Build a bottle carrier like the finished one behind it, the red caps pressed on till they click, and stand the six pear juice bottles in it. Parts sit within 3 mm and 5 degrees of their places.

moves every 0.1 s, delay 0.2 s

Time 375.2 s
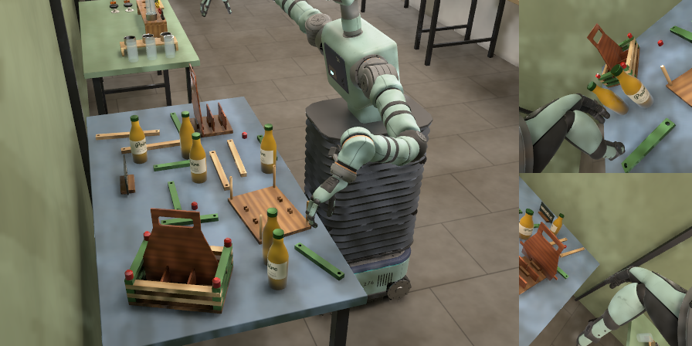C533 R458665781500600500404500472081t513490603i518589604m503590605e518660840 L536723532500600500577500563044t513489604i518433605m504432605e604705594

L501533501
L501527501
L501521501
L501512501
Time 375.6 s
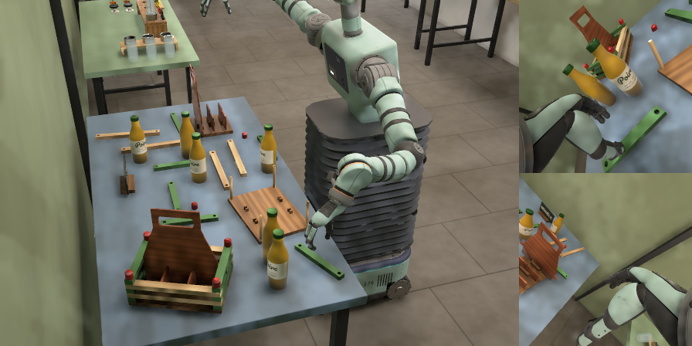C533 R458665781500600500404500472081t513490603i518589604m503590605e518659840 L536738532500600500577500563044t513489604i518433605m504432605e604713596

hold
hold
hold
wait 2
L500497501
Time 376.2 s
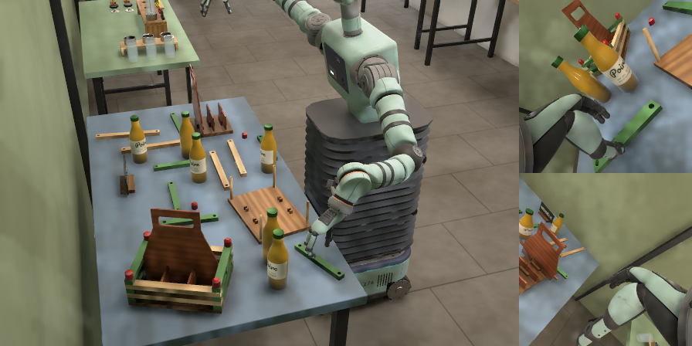C533 R458665782500600500404500473081t513490603i518589604m503590605e518659840 L536743532500600500577500563044t513489604i518433605m504432605e604716598

hold
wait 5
L501506501t500495500i500505500m500505500
L502514502501499500500
L502517502t500495500i500505500m500505500
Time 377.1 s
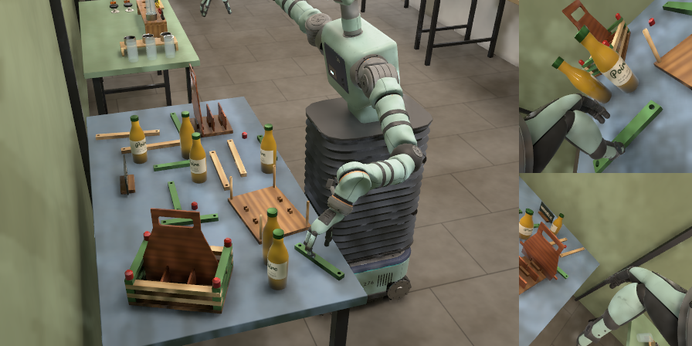C533 R458665781500600500404500473081t513490603i518589604m503590605e518659840 L536743532500600500577500563044t513489604i518433605m504432605e604716598

L501516501t500496500i500505500m500505500
L501512501t500496500i500505500m500505500
L501508501t500496500i500505500m500505500
L501503501t500496500i500505500m500505500
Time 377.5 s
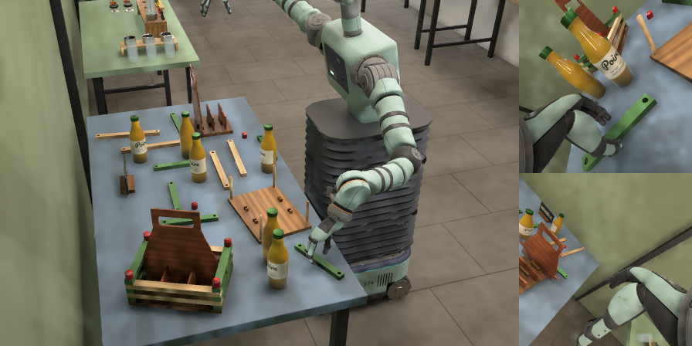C533 R458665781500600500404500473081t513490603i518589604m503590605e518659840 L537750532500600501577500564033t513484604i518438605m504438605e604719599

Lt500496500i500505500m500505500
Lt500496500i500505500m500505500
Lt500496500i500505500m500505500
Lt500496500i500505500m500505500
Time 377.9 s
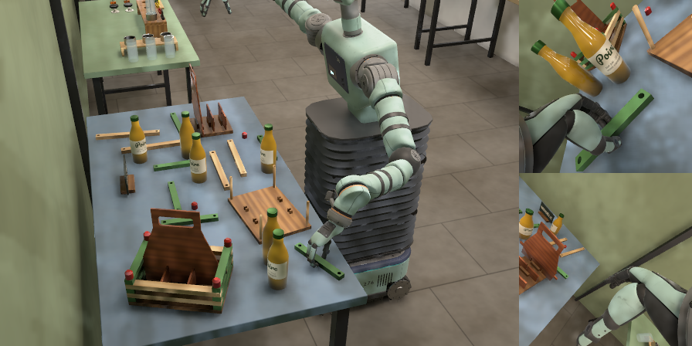C533 R458665781500600500404500473081t513490603i518589604m503590605e518659840 L537753532500600500577500564023t513480604i518445605m504444605e604720600

Lt500501500i500501500m500505500
Lt500496499i500503499m500501499
Lt501489497i500506498m500502498
Lt501482495i500509497m500503498
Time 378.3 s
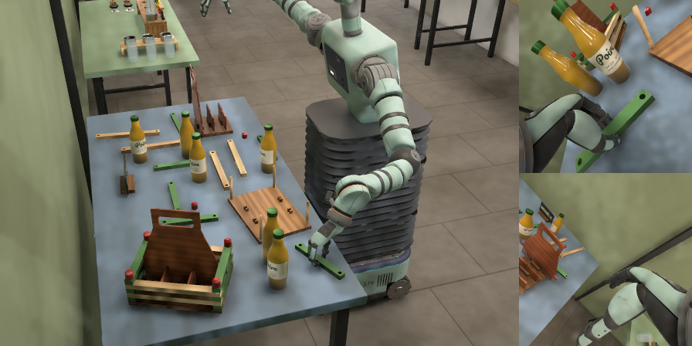C533 R458665782500600500404500473081t513490603i518589604m503590605e518659840 L537753532500600500577500564018t513478605i518448606m504449606e604720600

Li499509497m500504498
Lt502484495i499510496m500505498
hold
hold
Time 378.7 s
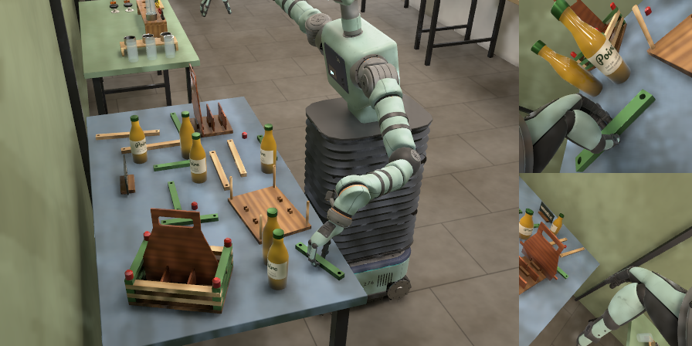C533 R458665781500600500404500473081t513490603i518589604m503590605e518659840 L537753532500600500577500564015t513476604i518449605m504448605e604720600

Li500508498
hold
Li500509497
hold
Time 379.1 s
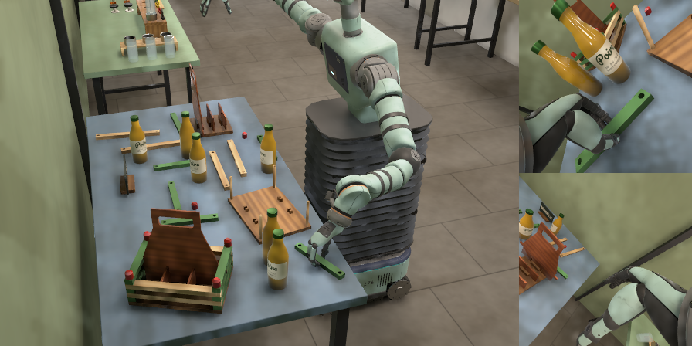C533 R458665781500600500404500473081t513490603i518589604m503590605e518659840 L537753532500600500577500564015t513476604i518448605m503448605e604720600

hold
hold
hold
L500491501500499500500
L500484501500497500500
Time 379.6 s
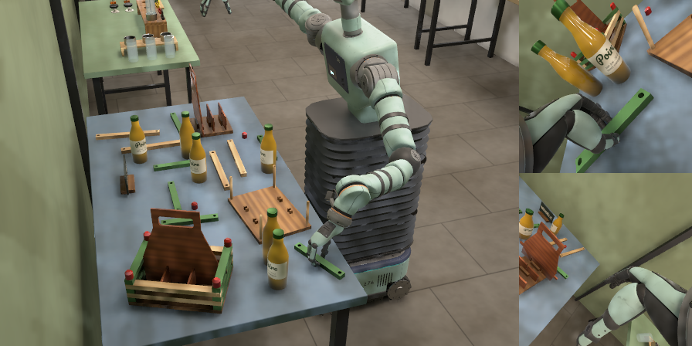C533 R458665781500600500404500473081t513490603i518589604m503590605e518659840 L537753532500600500577500564015t514476604i518448605m503448605e604720600

L500481501500493500500
L500480502500489500500
L499477504500485500500
L497475507500483500500
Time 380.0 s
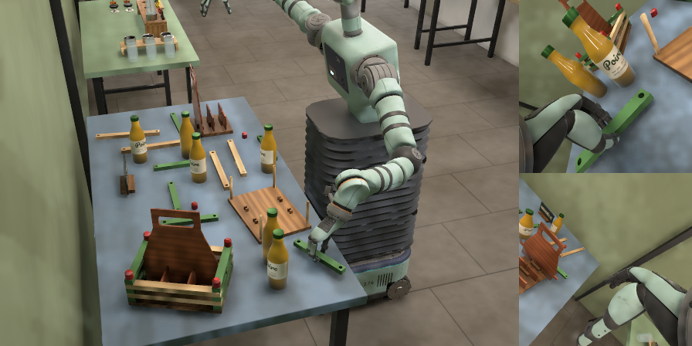C533 R458665781500600500404500473081t513490603i518589604m503590605e518659840 L536748532500600501573500568015t514476604i518448605m503448605e604718599

L495475509500482500500e496494497
L493476511500482500500
L491479514500482500500
L490481516500481500500
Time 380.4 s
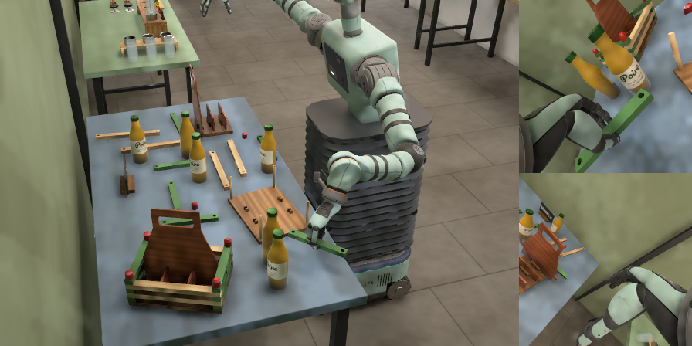C533 R458665782500600500404500473081t513490603i518589604m503590605e518659840 L535738535500600500554500584015t514476604i518448605m503448605e604714597

R501499501 L489483517500481500500
L488485518500481500500
L487486519500481500500
L486488520501482500500
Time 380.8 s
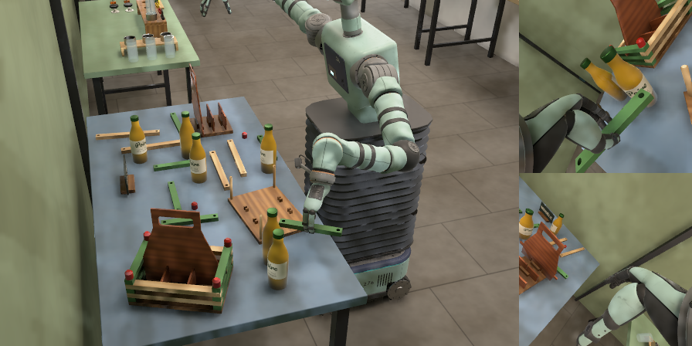C533 R458665781500600500404500473081t513490603i518589604m503590605e518659840 L530730541500600500528500596015t514476604i518448605m503448605e600711595

L486490521501482501500
L487491520500481500500
L486491520500481500500
L486492521500482500500e477483497
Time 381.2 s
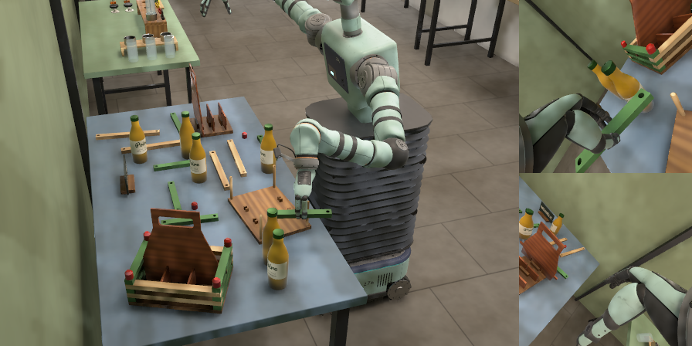C533 R458666782500600500404500473081t513490603i518589604m503590605e518659840 L524726550500600500501500600015t514476604i518448605m503448605e591709594

L487495520500482500500e483471494
L489497517500483501500e485471495
L493503512501487501500e488481498
L497507507501491501500e492491500
